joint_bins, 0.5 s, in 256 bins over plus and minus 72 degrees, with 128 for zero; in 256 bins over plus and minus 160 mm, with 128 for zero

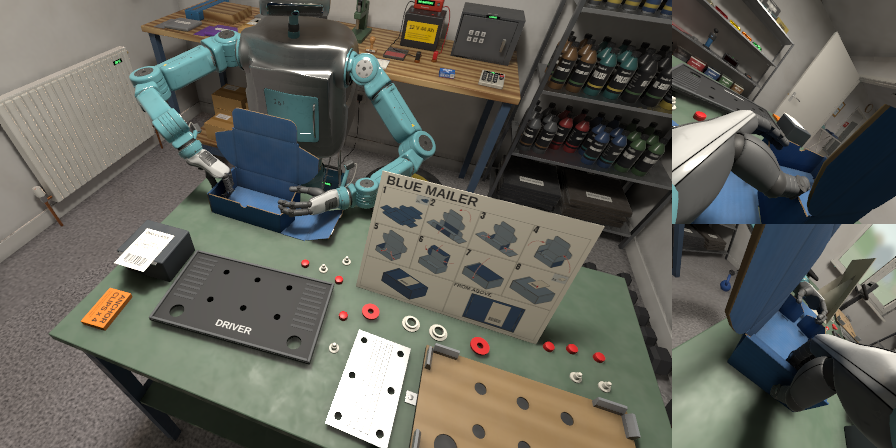R joints 93 32 -81 84 102 -61 -36, 566 -72 855, 0 0 -100, 13 99 0, 4, tips 15 38 123, 22 56 124, 4 58 123. L joints 42 49 -40 96 140 -28 -4, 566 137 893, -7 -99 -12, -99 8 -8, 55, tips 20 -13 125, 21 -81 125, 8 -85 125. Torso joints 190. Base. Camera 1263 419 1540, -70 -14 -70, -26 96 6

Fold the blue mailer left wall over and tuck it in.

135 120 119 122 123 121 135 0 129 130 127 128 129 129 128 128 128 128 128 128 127 128 128 128 145 128 128 128 128 128 128 128 128 128 128 128 128 128
